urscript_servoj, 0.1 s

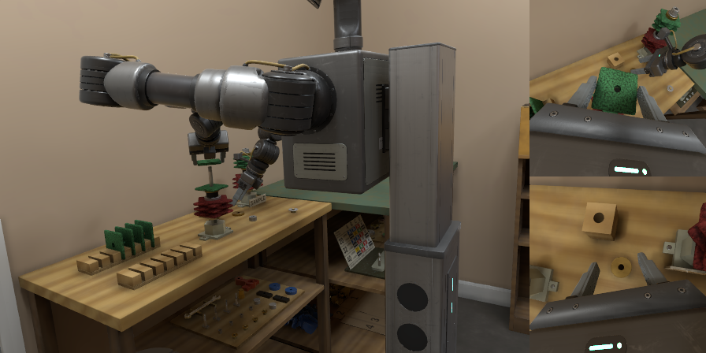R joints 90 44 -115 111 -39 -32 -54, 587 -242 58, 54 19 -82, 33 -95 0, 68. L joints 100 20 -97 125 -50 -37 -40, 517 -28 242, 55 -57 -62, -72 -70 0, 71. Torso joints 720. Base. Camera -313 910 418, 55 -82 -19, -84 -55 -6
servoj([1.5682, 0.7717, -2.0003, 1.9322, -0.6736, -0.5583, -0.9495]) # right
rq_move(97) # right
servoj([1.7519, 0.3504, -1.6967, 2.1800, -0.8812, -0.6503, -0.7039]) # left
rq_move(89) # left
set_torso([0.720])
set_base([0.000, 0.000, 0.0000])

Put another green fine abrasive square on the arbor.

servoj([1.5682, 0.7717, -2.0003, 1.9313, -0.6733, -0.5575, -0.9499]) # right
servoj([1.7405, 0.3454, -1.6986, 2.1699, -0.8738, -0.6564, -0.7166]) # left
rq_move(90) # left
set_base([0.000, 0.000, 0.0003])
